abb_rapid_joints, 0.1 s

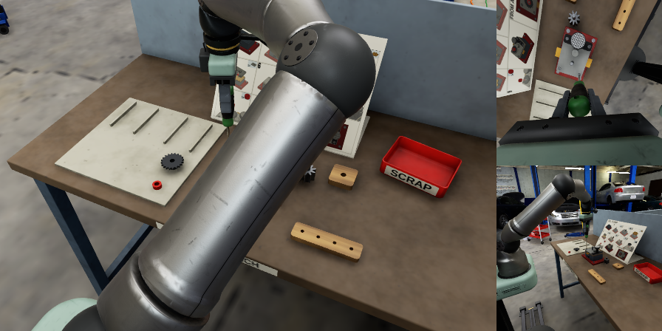R joints 32 51 77 92 -51 79 -63, 563 128 239, 0 0 -100, -92 -40 0, 33. Torso joints 589. Camera -47 -217 741, 64 31 -70, 43 -90 -1
MoveAbsJ [32.2,51.0,76.6,91.8,-50.7,78.6,-62.9], vmax, fine, tool0;
g_MoveTo 32.6;
Set_torso [588.5];

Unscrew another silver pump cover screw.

MoveAbsJ [33.2,55.1,81.3,91.7,-55.0,81.8,-88.1], vmax, fine, tool0;
g_MoveTo 0.0;
Set_torso [587.4];
